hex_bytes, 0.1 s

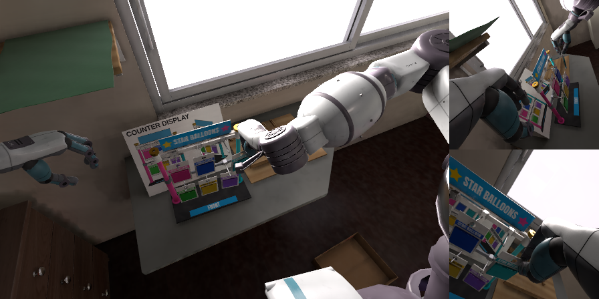R 46 562 463, -3 97 25, -29 -25 92, 0, tips 21 48 152, 25 66 155, 9 55 79. L -384 447 319, 12 98 17, -56 20 -80, 36, tips 22 -30 153, 34 -86 155, 9 -86 154. Base. Camera 865, -4 77 64, 100 5 0

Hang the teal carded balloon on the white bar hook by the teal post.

86A7FD7D47FB7DD868FFF800800800800800800800800800800800800800800800B12800800800800800800800800800800800800
